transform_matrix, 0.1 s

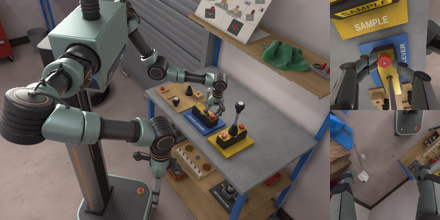R 395 -408 380, 0 0 -100, 0 100 0, 126, tips 0 -75 146, 12 74 147, -12 74 147. L 551 257 96, -3 3 -100, -88 -47 2, 30, tips 0 24 146, 12 -23 146, -12 -24 147. Base. Camera 494 -893 1152, -13 72 -68, 98 20 2
right matrix: -1.000 0.000 -0.002 0.395 0.000 1.000 0.001 -0.408 0.002 0.001 -1.000 0.380; gripper: 0.126; thumb: 0.000 -0.075 0.146; index: 0.012 0.074 0.147; middle: -0.012 0.074 0.147
left matrix: 0.468 -0.883 -0.033 0.551 -0.883 -0.469 0.031 0.257 -0.043 0.015 -0.999 0.096; gripper: 0.030; thumb: 0.000 0.024 0.146; index: 0.012 -0.023 0.146; middle: -0.012 -0.024 0.147
base: 0.000 0.000 0.000

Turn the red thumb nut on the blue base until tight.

right matrix: -1.000 0.000 -0.001 0.395 0.000 1.000 0.000 -0.409 0.001 0.000 -1.000 0.380
left matrix: 0.565 -0.825 -0.002 0.550 -0.825 -0.565 0.002 0.257 -0.003 0.001 -1.000 0.095; index: 0.012 -0.024 0.146; middle: -0.012 -0.023 0.146
